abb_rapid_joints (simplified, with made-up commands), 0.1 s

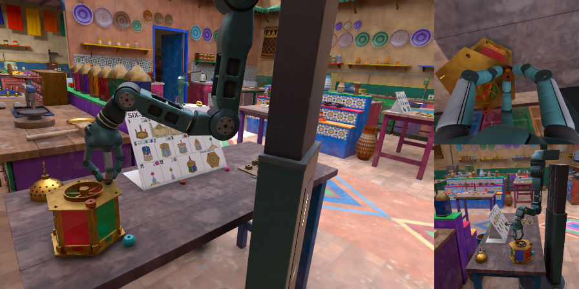R joints -44 -3 116 -9 -74 -168, 339 223 149, 1 0 -100, -86 -52 0, 22, tips 0 -17 152, 18 10 153, -17 10 153. Torso joints 799. Base. Camera -250 672 466, 45 -85 -29, -87 -48 6
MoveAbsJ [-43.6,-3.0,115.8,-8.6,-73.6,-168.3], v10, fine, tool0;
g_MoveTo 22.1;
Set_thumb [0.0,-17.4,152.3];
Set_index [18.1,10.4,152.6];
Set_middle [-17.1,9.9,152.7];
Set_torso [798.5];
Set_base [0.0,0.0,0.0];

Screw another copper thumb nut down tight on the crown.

g_MoveTo 3.1;
Set_thumb [0.0,-3.0,144.6];
Set_index [-2.7,-1.7,140.5];
Set_middle [2.9,-1.6,140.5];
